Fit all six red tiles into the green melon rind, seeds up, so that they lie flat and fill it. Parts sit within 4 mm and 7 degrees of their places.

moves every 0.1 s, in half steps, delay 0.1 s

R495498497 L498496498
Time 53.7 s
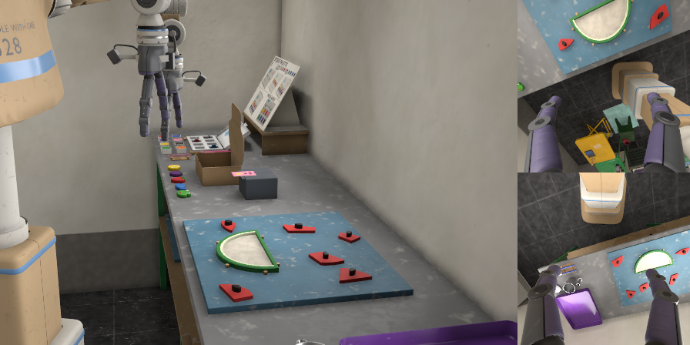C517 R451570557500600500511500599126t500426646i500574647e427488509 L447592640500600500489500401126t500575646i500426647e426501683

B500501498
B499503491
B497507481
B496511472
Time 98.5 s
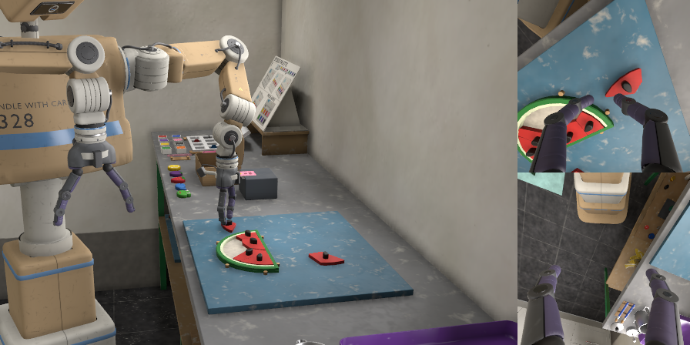C517 R421615550500600500584500554126t500426646i500574647e370536536 L480661670500600500514500599030t500523646i500477646e476554710

L500500547500416500500e457492529
L499502537500436500500e473498518
L499502523500458500500e486502509
L498500511500478500500
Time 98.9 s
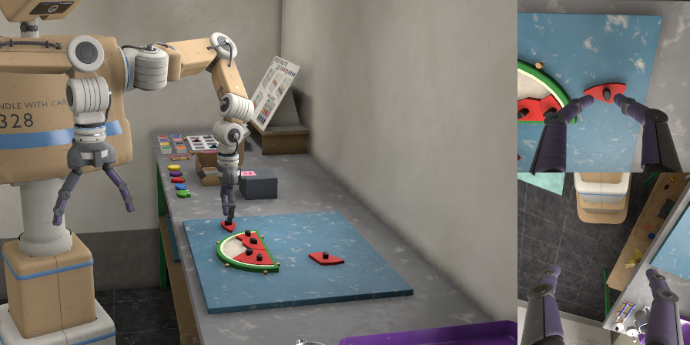C517 R420615550500600500584500554126t500426646i500574647e370536536 L480662678500600500467500594030t500523646i500477646e469553715

hold
hold
hold
L498512500t500496500i500505500
L498526502
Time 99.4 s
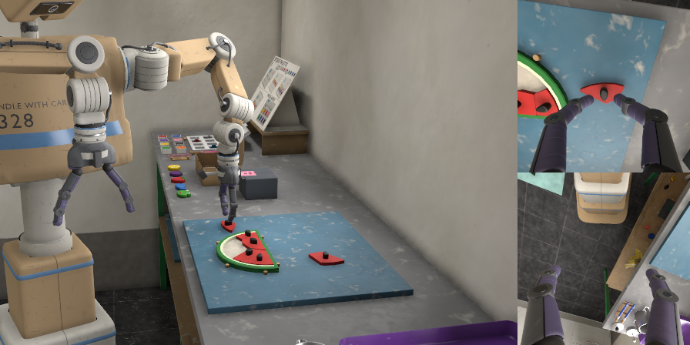C517 R420615550500600500584500554126t500426646i500574647e370536536 L480663678500600500463500593029t500523646i500477647e469554715

L498522500t500496500i500505500
L496510501t500496500i500505500
Lt500496500i500505500
Lt500496500i500505500
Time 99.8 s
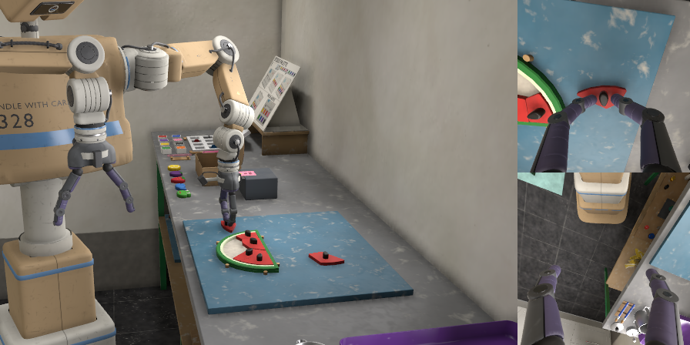C517 R421615550500600500584500554126t500426646i500574647e370536536 L480667678500600500464500593018t500518646i500483646e471555714

Lt500496500i500505500
Lt500496500i500505500
Lt500498499i500505498
L498498500t500492496i500513494
Lt500486493i500521489
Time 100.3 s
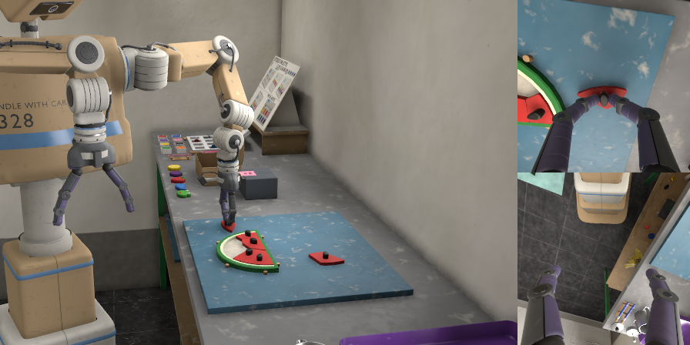C517 R420615550500600500584500554126t500426646i500574647e370537536 L480667678500600500464500593011t500515646i500487647e471555714

Lt500489496i500515493
Lt500494498i500509497
hold
L498494500
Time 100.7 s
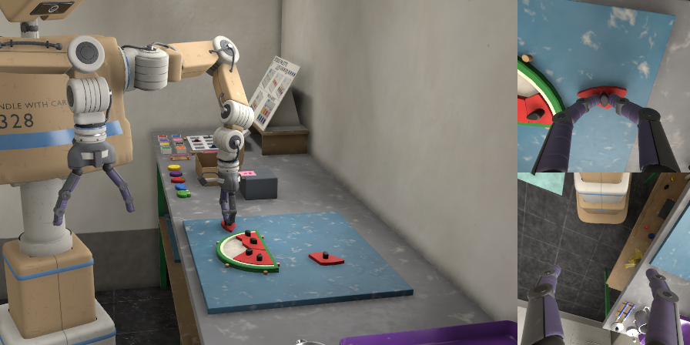C517 R420615550500600500584500554126t500426646i500574647e370536536 L480667678500600500464500593010t500514646i500488646e471555714

L498484500i500509496
L497470496
L498456480500512498500
L503450456500526498500
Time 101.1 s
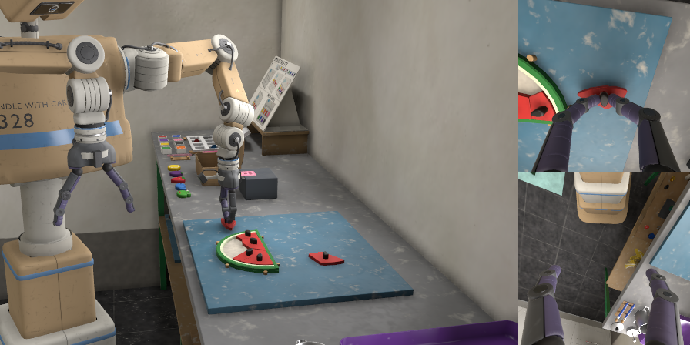C517 R421615550500600500584500554126t500426646i500574647e370536536 L480663678500600500464500593010t500514646i500488646e470553714

L508460423500544500500t500493497i500510496
L513476395502560502500t500492497i500513495
L514488381502568500500t500490496i500515494
L512494383500568500500t500488495i500517492
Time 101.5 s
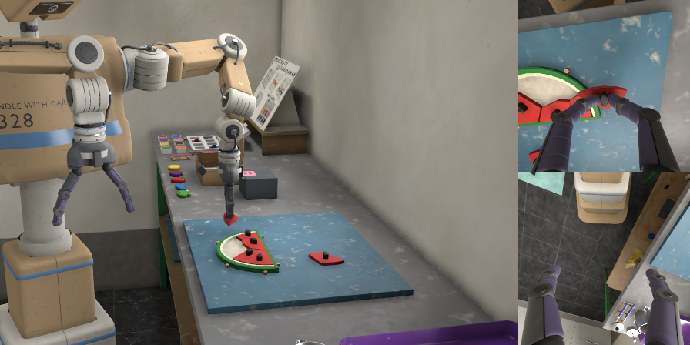C517 R420615550500600500584500554126t500426646i500574647e370537536 L483657660500600500499500600010t500514645i500488646e486556701

L506500409500552500500t500493497i500510496
L502508440500536500500t500494498i500509497
L500518471
L498524492500506500500i500509496
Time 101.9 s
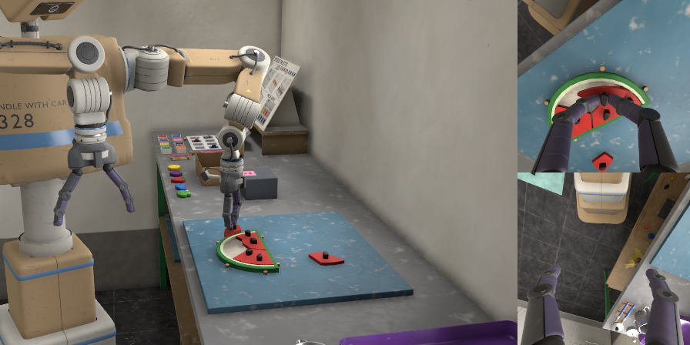C517 R421615550500600500584500554126t500426646i500574647e370536536 L485658643500600500532500595010t500514646i500488646e495560687

L498520500
L498512500
L498504500
hold
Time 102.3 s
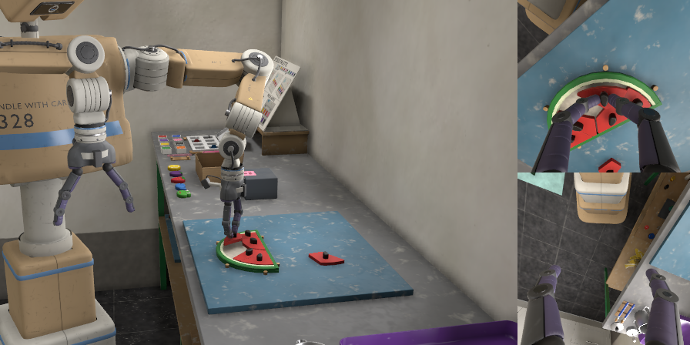C517 R421615550500600500584500554126t500426646i500574647e370536536 L485662643500600501533499594010t500514646i500488646e496562685

hold
L496498501
L496502501
L498506500
L498508500
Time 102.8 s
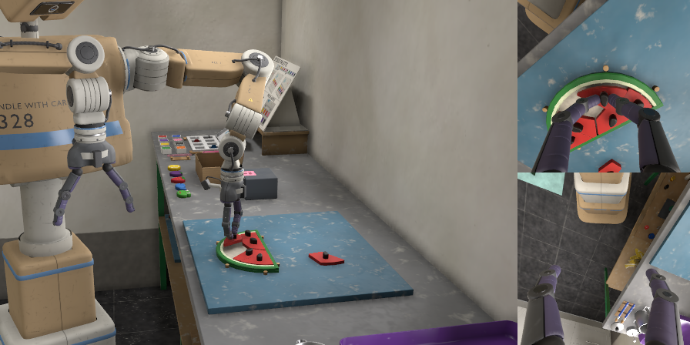C517 R421615550500600500584500554126t500426646i500574647e370536536 L485663643500600500533500594010t500514646i500488646e496562685

L497506505498504498500
L497504507498508498500
L497502507
L496502503500504500500
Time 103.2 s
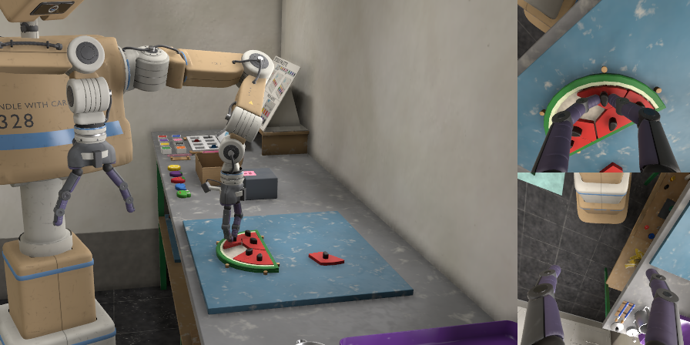C517 R421615550500600500584500554126t500426646i500574647e370536536 L485665644500600500536500593010t500514646i500488646e496562686

hold
hold
hold
Lt500495498i500508497
L498494500t500498499i500503499
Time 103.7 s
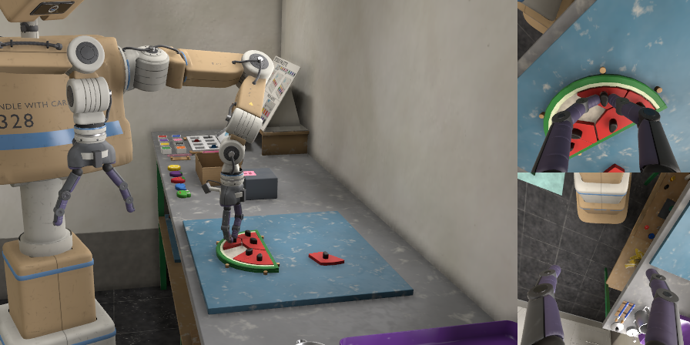C517 R421615550500600500584500554126t500426646i500574647e370536536 L485666644500600500537500593010t500514646i500488646e496562685

Lt500501500i500499500
L498492500t500503500i500497500
L496484501t500505500i500495500
L500472500t500508500i500491500
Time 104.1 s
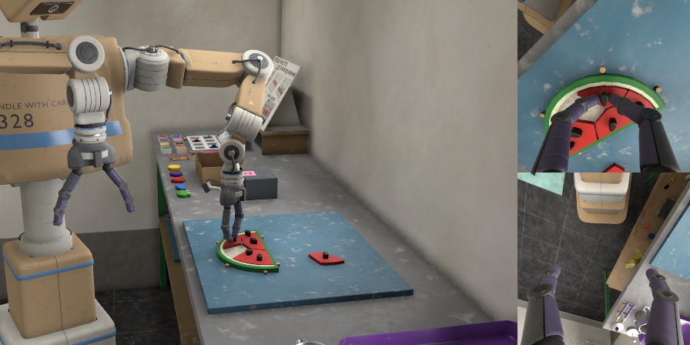C517 R421615550500600500584500554126t500426646i500574647e370536536 L485664644500600500537500593016t500517646i500485646e496562686

L519466494500510500500t500506500
L542468487502524500500
L574474474502540500500
L601482465500554500500
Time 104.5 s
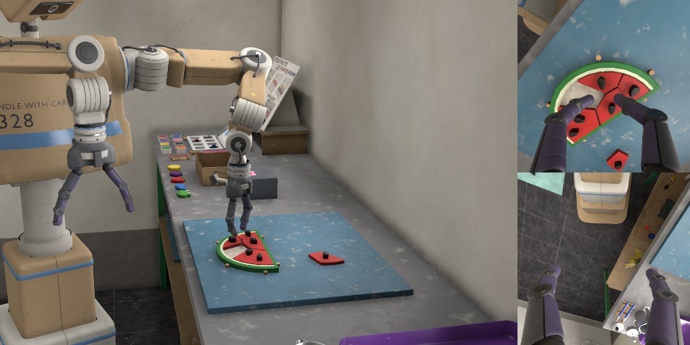C517 R420615550500600500584500554126t500426646i500574647e370536536 L494658641500600500552500586029t500523646i500477646e496560686

L616488459500560500500
L616494459500562498500e527502443
L616496459500564498500
L616496459500564498500
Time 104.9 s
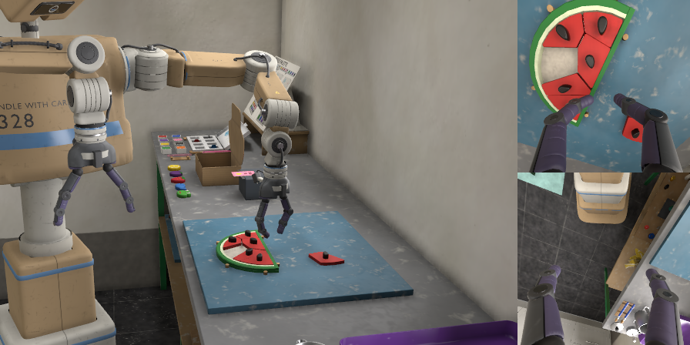C517 R421615550500600500584500554126t500426646i500574647e370536536 L518657632499600499583501556030t500523646i500477646e500561676

L617502461502562498500
L611510463501560496500
L588518471501548496500
L561524481501534496500
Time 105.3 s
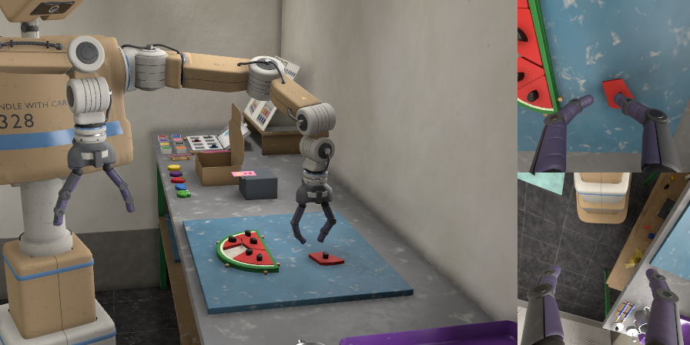C517 R421615549500600500584500554126t500426646i500574647e370536536 L540660625499600500598501518030t500523646i500477646e504564655

L529516492499518496500
L508506498
hold
hold
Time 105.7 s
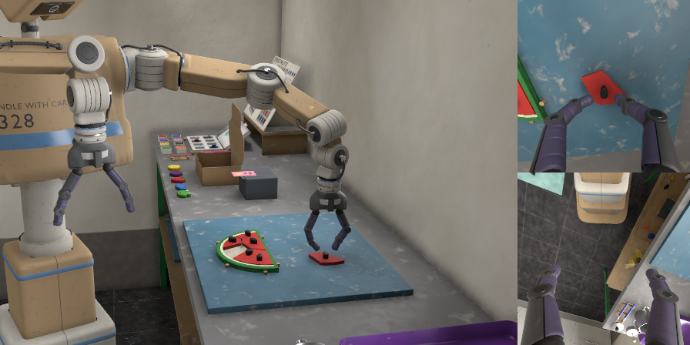C517 R421615550500600500584500554126t500426646i500574647e370536536 L545662623500600499599500510030t500523646i500477646e503566649

hold
hold
L494496501
L492496502
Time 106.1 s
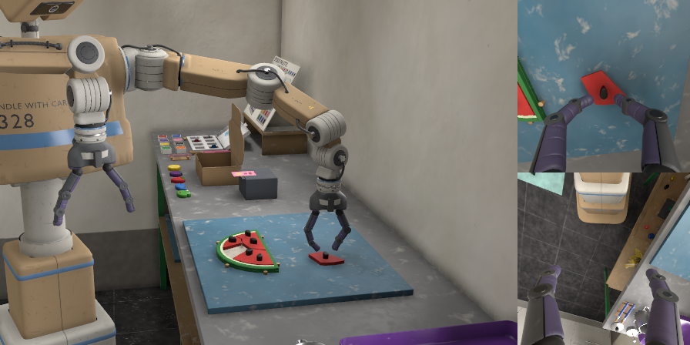C517 R421615550500600500584500554126t500426646i500574647e370536536 L545663623500600500599500510030t500523646i500477646e503566649

hold
hold
hold
L496512501t500496500i500505500
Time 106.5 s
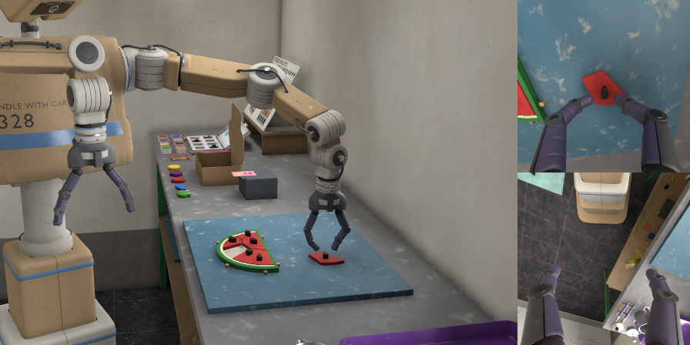C517 R421615550500600500584500554126t500426646i500574647e370536536 L544662623500600500599500510030t500523646i500477646e503566650

L496524501
L496520501t500496500
L496508503t500496500i500505500
Lt500496500i500505500
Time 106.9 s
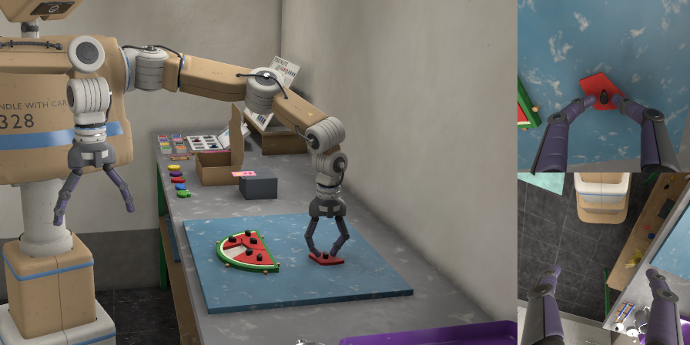C517 R421615550500600500584500554126t500426646i500574647e370536536 L545667623500600500599500510020t500518646i500482646e503569648

Lt500496500i500505500
L494496501t500496500i500505500
Lt500496500i500505500
Lt500498499i500504498
Lt500492496i500513494
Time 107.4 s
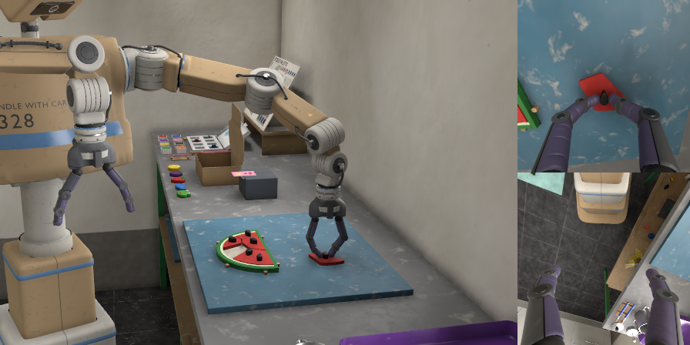C517 R421615550500600500584500554126t500426646i500574647e370536536 L545667623500600500599500510012t500515646i500487647e503569648

Lt500486493i500521489
Lt500484493i500522489
hold
Lt500490496i500515494
Lt500495498i500509497
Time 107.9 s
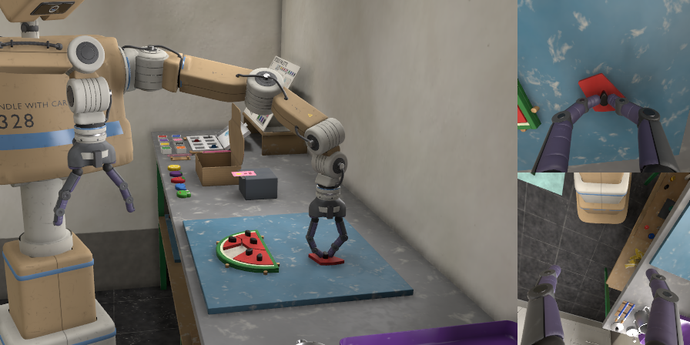C517 R421615550500600500584500554126t500426646i500574647e370536536 L545667623500600500599500510009t500513645i500488646e503569648

hold
hold
L495494503
hold
hold
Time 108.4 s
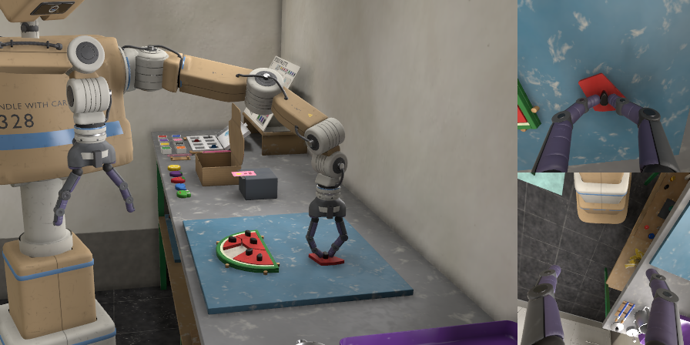C517 R421615550500600500584500554126t500426646i500574647e370536536 L545667624500600500599500510010t500514645i500488646e503569648

hold
L496482501502500500500
L492466502502502500500
L474454503500514500500
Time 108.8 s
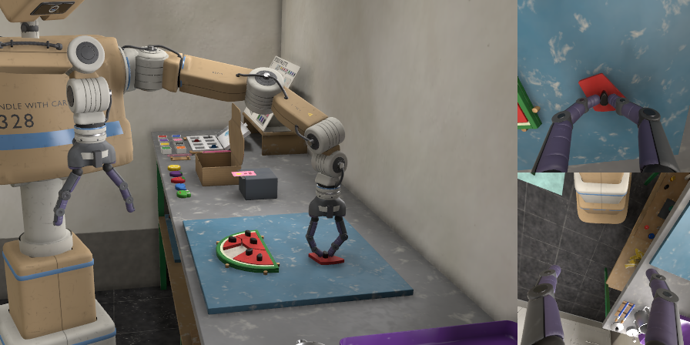C517 R421615550500600500584500554126t500426646i500574647e370536536 L545665624500600500599500510010t500514645i500488646e503567649

L453450508500530500500
L421458512500552500500t500492497i500512495
L397472513500570500500t500490496i500515494
L384486514500580502500t500489495i500517492
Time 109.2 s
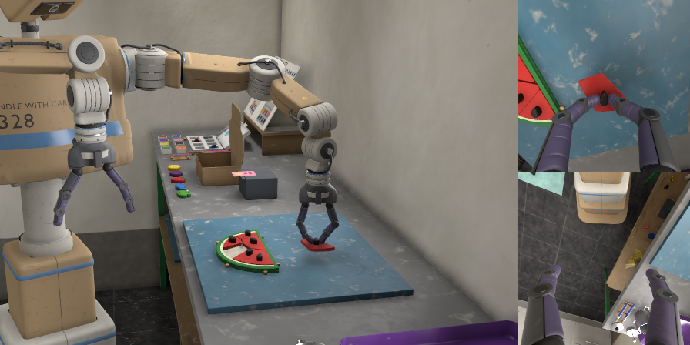C517 R421615550500600500584500554126t500426646i500574647e370536536 L533657625501600500599499483010t500514645i500488646e503560665

L380494515500582502500t500487494i500519491
L384498514500580502500t500486494i500521490
L382498514501582504500t500485493i500522489
L384498514501582504500
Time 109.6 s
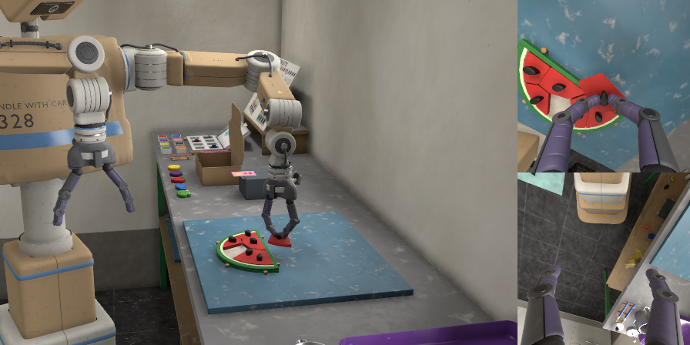C517 R421615550500600500584500554126t500426646i500574647e370536536 L510656628502600500573499431009t500513645i500488646e500560675

L386500513500578502500
L409504513500562502500t500488495i500518492e501502496
L437508509500542502500t500490496i500516493e503500487
L470516502500520502500t500488495i500518491
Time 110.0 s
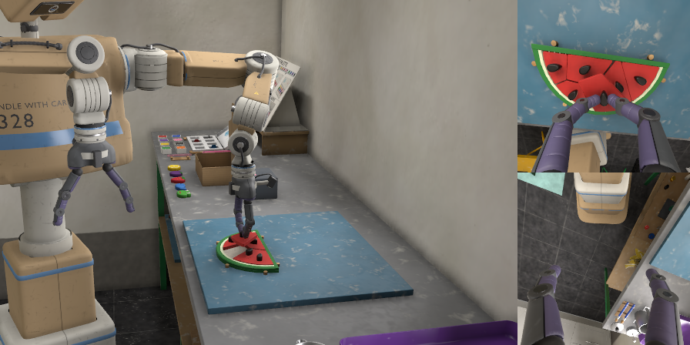C517 R420615550500600500584500554126t500426646i500574647e370536536 L489657631501600500531500405009t500513645i500488646e500560675

L488522502t500493497i500512495
L496520501t500494498i500509497
L498514500500500500500
hold
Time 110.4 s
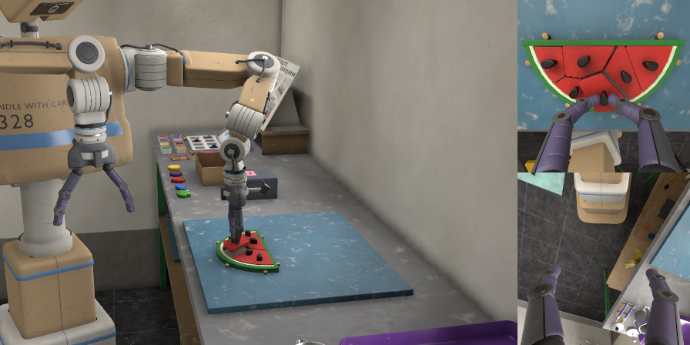C517 R421615550500600500584500554126t500426646i500574647e370536536 L487662631500600500525500403010t500514645i500488646e501562673

hold
hold
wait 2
L498498498
hold
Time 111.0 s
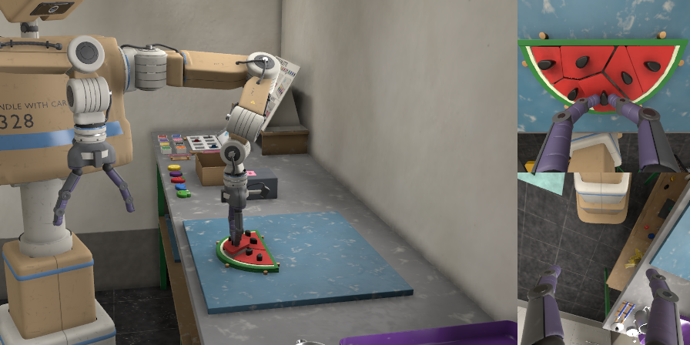C517 R421615550500600500584500554126t500426646i500574647e370536536 L487662631500600500525500403010t500514646i500488646e501562673

L498498500
hold
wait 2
L498500500
L498506500
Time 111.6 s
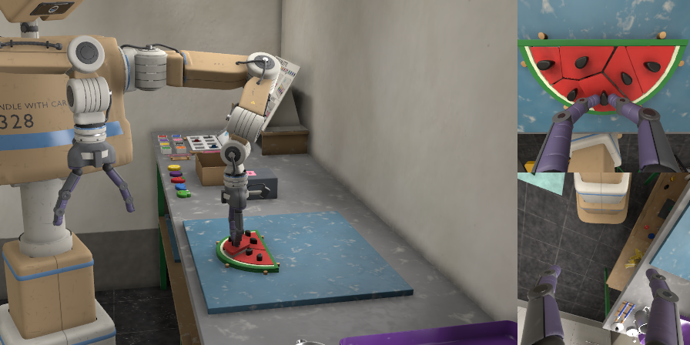C517 R421615550500600500584500554126t500426646i500574647e370536536 L488663631500600500525500403010t500514646i500488646e501562673

L498508500
L496506501
L496504501
L496502501
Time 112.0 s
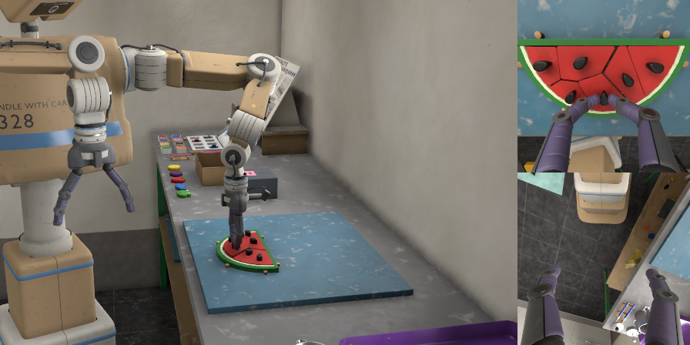C517 R421615550500600500584500554126t500426646i500574647e370536536 L487665631500600500525500403010t500514646i500488646e501563672

L496502501
hold
hold
hold
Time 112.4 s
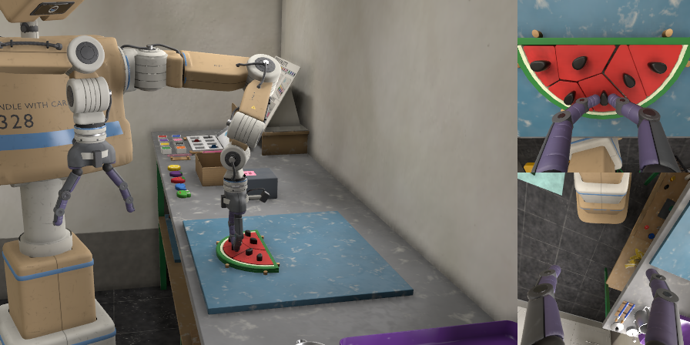C517 R421615550500600500584500554126t500426646i500574647e370536536 L487666631500600500525500403010t500514646i500488646e501563672

L498496500t500496498i500506497
L498494500t500499500i500502500
Lt500502500i500498500
L496492501t500504500i500496500
L498482500t500507500i500493500
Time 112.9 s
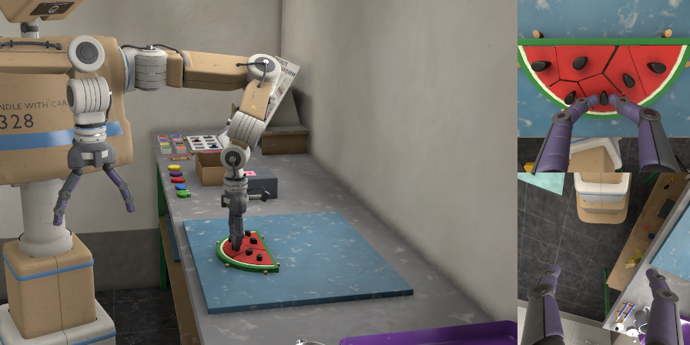C517 R421615550500600500584500554126t500426646i500574647e370536536 L487665631500600500525500403014t500516646i500486647e501563672

L498468500t500515500i500483500
L496442501i500486500
L496420501
L498406500500500500500
